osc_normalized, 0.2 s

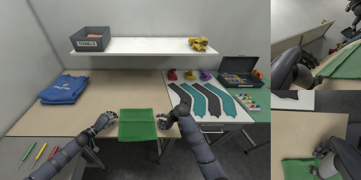R 515 -159 49, 52 64 -56, -30 -48 -82, 24, tips 15 27 124, 21 66 125, 4 66 125, -12 66 121, -27 69 110. L 511 135 45, 59 -56 -58, -42 40 -81, 25, tips 15 -27 124, 21 -67 126, 4 -67 125, -13 -67 122, -28 -69 109. Base. Head 0 43. Camera 133 0 665, 73 0 -68, 0 -100 0

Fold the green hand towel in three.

[-0.073, -0.063, 0.072, 0.000, 0.000, 0.000, 0.49, 0.000, 0.000, 0.000, 0.000, 0.000, 0.000, 0.000, 0.000, 0.000, 0.000, 0.000, 0.000, 0.000, 0.000, 0.000, -0.073, 0.064, 0.058, 0.000, 0.000, 0.000, 0.49, 0.000, 0.000, 0.000, 0.000, 0.000, 0.000, 0.000, 0.000, 0.000, 0.000, 0.000, 0.000, 0.000, 0.000, 0.000, 0.000, 0.000, 0.000, 0.000, 0.000]
